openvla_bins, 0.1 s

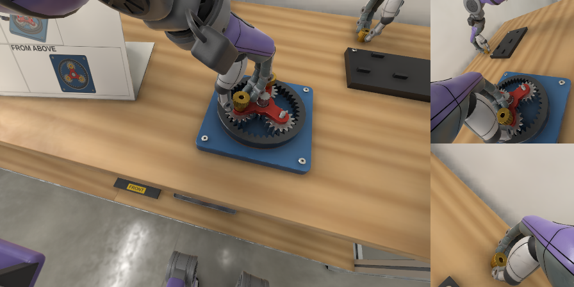R 371 -273 481, 0 51 86, 3 -86 51, 20, tips 15 29 124, 23 65 125, 7 63 125, -11 43 55. L 39 -72 312, 0 51 86, -78 53 -32, 29, tips 15 -25 124, 24 -69 125, 7 -69 125, -10 -42 58. Base. Head 15 60. Camera 301, 0 -50 -86

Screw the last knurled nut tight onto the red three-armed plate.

128 128 128 128 128 128 13 128 128 128 128 128 128 128 128 128 128 128 128 128 128 128 127 109 94 80 128 128 128 128 128 128 128 128 128 128 129 131 128 128 128 128 128
